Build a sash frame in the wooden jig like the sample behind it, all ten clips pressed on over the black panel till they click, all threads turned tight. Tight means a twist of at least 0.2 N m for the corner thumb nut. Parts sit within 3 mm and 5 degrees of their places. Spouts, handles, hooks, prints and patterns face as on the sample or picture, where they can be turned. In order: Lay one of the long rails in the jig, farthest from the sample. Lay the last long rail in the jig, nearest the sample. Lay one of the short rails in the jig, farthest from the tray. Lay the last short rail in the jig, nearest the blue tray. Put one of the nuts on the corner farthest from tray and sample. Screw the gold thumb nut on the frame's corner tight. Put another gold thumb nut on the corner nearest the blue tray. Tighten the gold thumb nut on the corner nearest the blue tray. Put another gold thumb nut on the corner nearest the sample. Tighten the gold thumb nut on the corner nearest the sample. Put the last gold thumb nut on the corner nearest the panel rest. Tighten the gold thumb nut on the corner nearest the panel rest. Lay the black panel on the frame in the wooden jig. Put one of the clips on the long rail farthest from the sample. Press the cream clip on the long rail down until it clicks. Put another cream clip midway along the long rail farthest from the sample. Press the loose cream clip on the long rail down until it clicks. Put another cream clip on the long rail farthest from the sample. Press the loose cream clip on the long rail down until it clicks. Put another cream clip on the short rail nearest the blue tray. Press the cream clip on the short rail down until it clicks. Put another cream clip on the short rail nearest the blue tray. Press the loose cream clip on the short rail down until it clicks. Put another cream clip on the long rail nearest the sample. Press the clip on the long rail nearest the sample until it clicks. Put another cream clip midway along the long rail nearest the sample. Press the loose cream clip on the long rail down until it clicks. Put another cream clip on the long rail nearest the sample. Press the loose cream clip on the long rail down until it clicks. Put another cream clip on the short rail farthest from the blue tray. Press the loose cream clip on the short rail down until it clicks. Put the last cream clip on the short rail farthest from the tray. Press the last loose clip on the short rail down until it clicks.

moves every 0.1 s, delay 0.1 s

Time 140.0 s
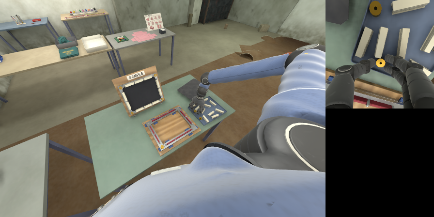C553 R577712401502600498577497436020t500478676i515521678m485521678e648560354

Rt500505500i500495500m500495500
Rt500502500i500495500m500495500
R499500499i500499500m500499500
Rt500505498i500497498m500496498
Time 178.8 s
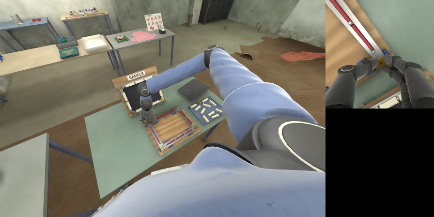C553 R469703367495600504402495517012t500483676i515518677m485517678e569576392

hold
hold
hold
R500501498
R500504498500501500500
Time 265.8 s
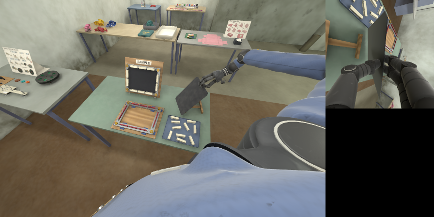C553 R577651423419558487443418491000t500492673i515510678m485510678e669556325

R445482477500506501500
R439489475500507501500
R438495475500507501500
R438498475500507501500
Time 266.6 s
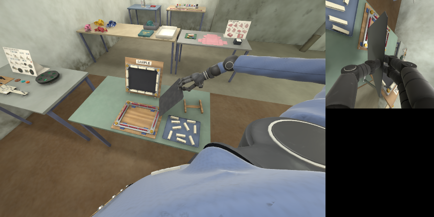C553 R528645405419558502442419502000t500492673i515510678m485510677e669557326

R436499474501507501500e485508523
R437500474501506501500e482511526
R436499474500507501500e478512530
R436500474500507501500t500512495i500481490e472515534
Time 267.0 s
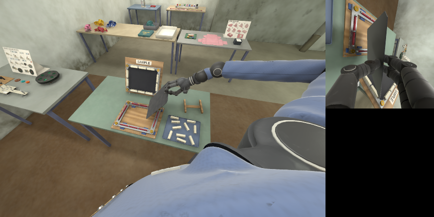C553 R501645395419558510442418507000t500492673i515510678m485510677e661561338

R437500474500507501500e470516535
R439501475500506501500
R443502476500506500500
R458502482500505500500
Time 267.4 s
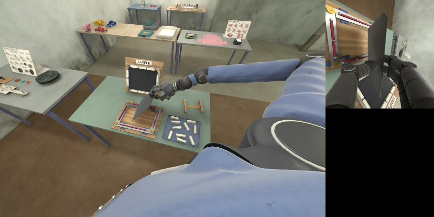C553 R476646386420558517444418513000t500492673i515509678m485510677e647569354

R472501487
R487500493501501501500
Rt500511496
hold
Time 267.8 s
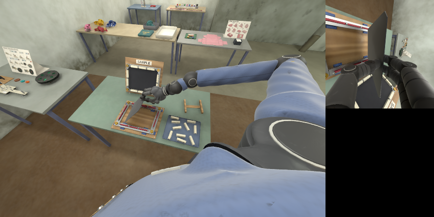C553 R466646381421557520444418515000t500492673i515509678m485510677e641572358

hold
R496501499
R493504499500501500500
R491509499
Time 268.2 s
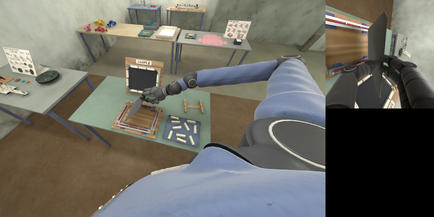C553 R465647382421557521445418514000t500491673i515509678m485510677e640573360

R492513499e494505504
R498516498
R506518497
R517523494
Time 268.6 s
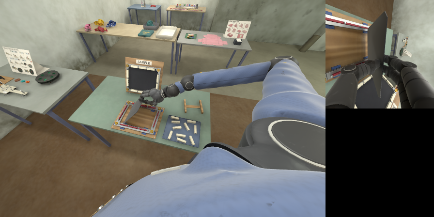C553 R463653382421557521445418515000t500491673i515509678m485510677e639576360

R524526492t500511496i500480489m500481489
R528531491
R528534492
R526537493e515505484
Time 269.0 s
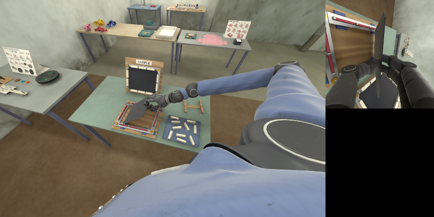C553 R473666379421557521445418515000t500491674i515509677m485509677e646579352

R523539492e511505488
R521540493500500499500
R519540494
R516540495
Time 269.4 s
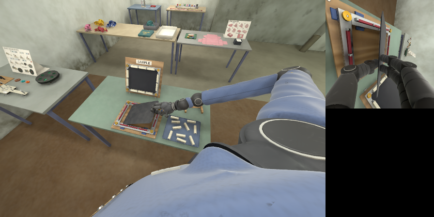C553 R483682376421557521445418515000t500489675i515509677m485509677e649583348

R513539496
R509535496t500515493i500482490m500483491
R506530497
R503523497e495508502
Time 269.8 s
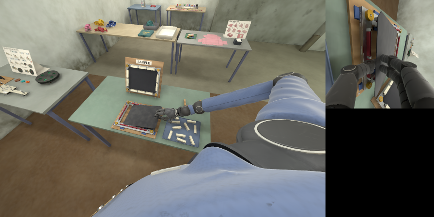C553 R488699375421557521445418515000t500487676i515508677m485508676e648589347

R502516498
R501510498t500518492i500483492m500484492
R501506498
R500502499
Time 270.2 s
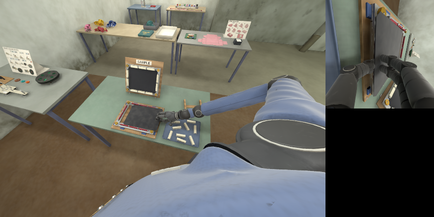C553 R489705375420557521445418515000t500486676i515508677m485508676e646592347

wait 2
Rt500510496i500491496m500492496
Rt500499500i500499500m500499500
Rt500498500i500501500m500501500
Rt500496500i500502500m500502500
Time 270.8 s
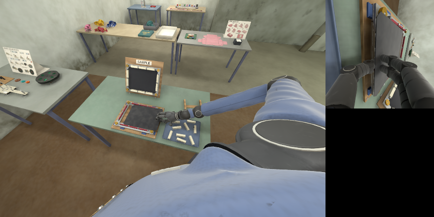C553 R489706375420556521446417515001t500486676i515510677m485510677e646592348

Rt500495501i500503500m500503500
Rt500493501i500506500m500505500
Rt500491501i500507501m500507501
Rt500490502i500507501m500507502
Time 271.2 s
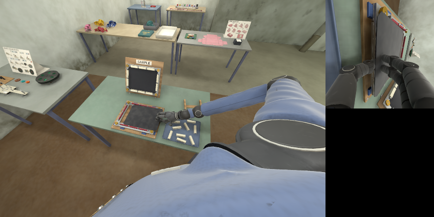C553 R489706375421557521445418515008t500484676i515515677m485514677e646592348

Rt500497501i500503501
Rt500501500m500501500
R502498498
R506498497t500502500i500499500m500499500
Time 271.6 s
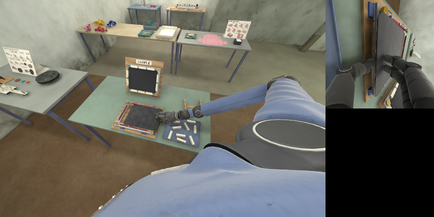C553 R489706375421558521445418515018t500479677i515519678m485519678e646592347

R511498495
R515497493
R513494489500500498500
R506489485499500495500
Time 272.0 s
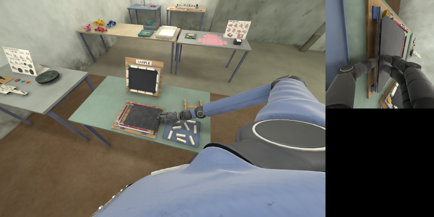C553 R494705373421558521444418515016t500480677i515518678m485518678e650589344

R498486484499500494500
R492488487499500495500
R486492492499499497500
R482495498
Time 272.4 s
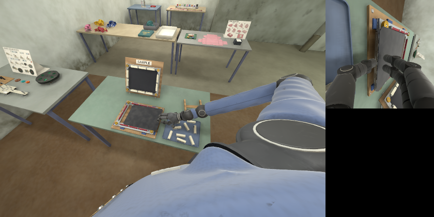C553 R493701367425564520439423517016t500480677i515518678m485518678e650587345

R480498503500500499500e486504513
R480499504
R482499503
R486499502
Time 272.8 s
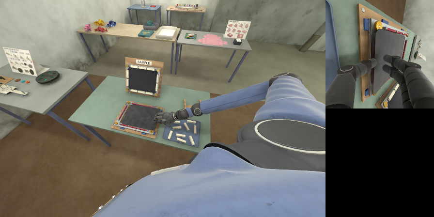C553 R486701369426565520438424517016t500480677i515518678m485518678e644590350

R489498501
R492498501
R495499500
hold
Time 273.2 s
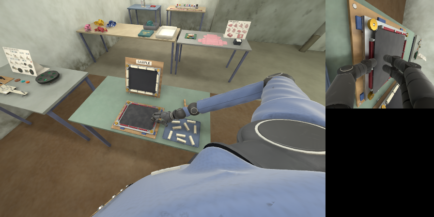C553 R481701370426564520438424516016t500480677i515518678m485518678e642592352

R499499499
hold
hold
R499494499
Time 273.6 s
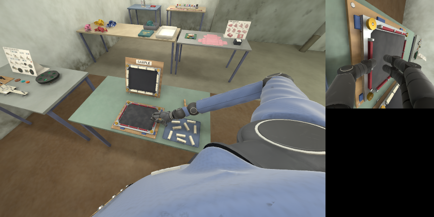C553 R481701370426564520438424516016t500480677i515518678m485518678e641592352

R500489499t500496500i500504500m500504500
R506482498499498498500t500494500i500506500m500506500
R514479497499496495500
R529484496498492490500
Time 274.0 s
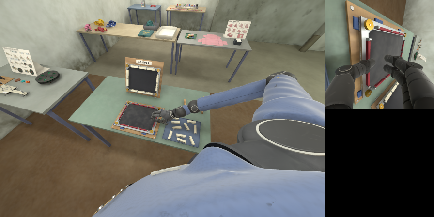C553 R484695369428567517435426515026t500475677i515523678m485523678e645587351

R543492494497489484500e516466496
R555497494497486480500e514465496
R560500493498484478500e510472496
R561501492499483476500e506478499
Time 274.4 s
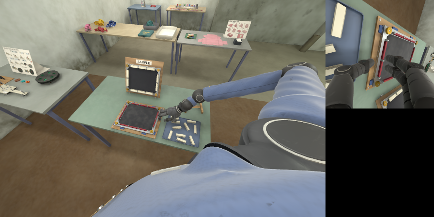C553 R506694367445583503417445503028t500474677i515524678m485524678e651573349

R561503492500484476500e502482502
R559504492502484476500e499487504
R559507491503484476500e497492505
R556512491503485478500e494497506
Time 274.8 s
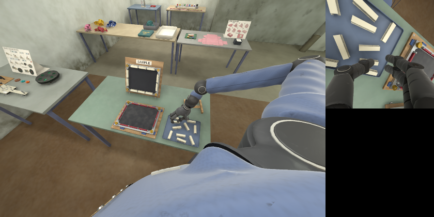C553 R532696363474597496405474482028t500474677i515524678m485524678e652568349

R550516493504487480500e494500507
R537515494503490485500e493501507
R523510496502493490500
R511505497
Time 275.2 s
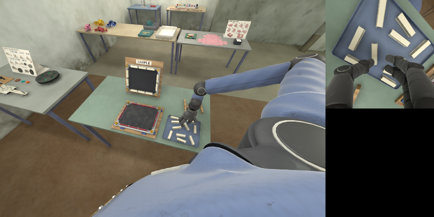C553 R549703361495600498406494467028t500474677i515524678m485524678e650568351

R502501498501499497500
R500499498
hold
hold
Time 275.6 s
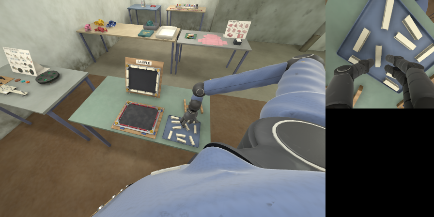C553 R550703361497600499406497466028t500474677i515524678m485524678e649568352

hold
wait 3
R501504498
R502510497
R502514497500501501500
